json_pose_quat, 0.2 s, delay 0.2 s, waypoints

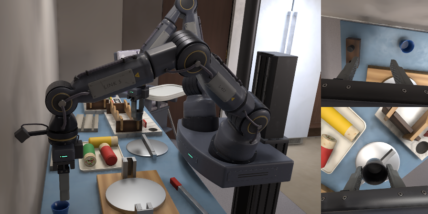R 311 -269 158, 1 0 -100, -67 -74 -1, 51. L 613 320 172, 0 0 -100, 5 -100 0, 69. Base. Camera 592 1028 590, -27 -92 -29, -96 27 6
{"right": {"position": [0.311, -0.269, 0.158], "rotation": [0.003, -0.932, 0.361, -0.002], "gripper": 0.051}, "left": {"position": [0.613, 0.320, 0.172], "rotation": [0.000, 1.000, 0.023, 0.001], "gripper": 0.069}, "base": [0.000, 0.000, 0.000]}

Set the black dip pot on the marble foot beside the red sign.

{"right": {"position": [0.242, -0.351, 0.148], "rotation": [0.000, -0.933, 0.361, 0.000], "gripper": 0.049}, "left": {"position": [0.614, 0.320, 0.172]}}
